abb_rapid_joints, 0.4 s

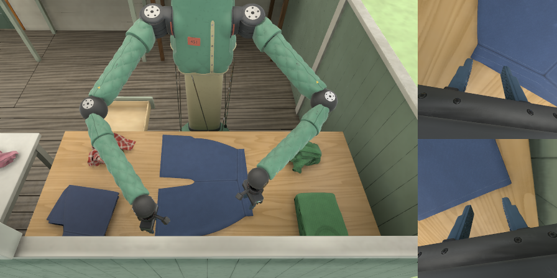R joints 73 31 -85 66 77 -78 -46, 973 -222 919, 4 1 -100, 99 -14 3, 51. L joints 68 41 -82 88 72 -76 -23, 867 218 922, 9 -7 -99, -94 -34 -6, 50. Torso joints 815. Base. Camera 1342 19 2116, -57 1 -82, 1 100 1
T_ROB_R: MoveAbsJ [73.1,30.6,-85.2,66.4,76.9,-78.2,-45.7], vmax, fine, tool0;
T_ROB_R: g_MoveTo 50.8;
T_ROB_L: MoveAbsJ [68.0,41.0,-81.9,88.5,71.9,-76.4,-22.7], vmax, fine, tool0;
T_ROB_L: g_MoveTo 50.1;
Set_torso [815.3];
Set_base [0.0,0.0,0.0];

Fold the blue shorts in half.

T_ROB_R: MoveAbsJ [72.6,25.1,-85.4,56.8,77.9,-78.1,-55.9], vmax, fine, tool0;
T_ROB_R: g_MoveTo 41.8;
T_ROB_L: MoveAbsJ [69.0,38.9,-84.9,83.0,74.0,-78.0,-40.7], vmax, fine, tool0;
T_ROB_L: g_MoveTo 42.1;
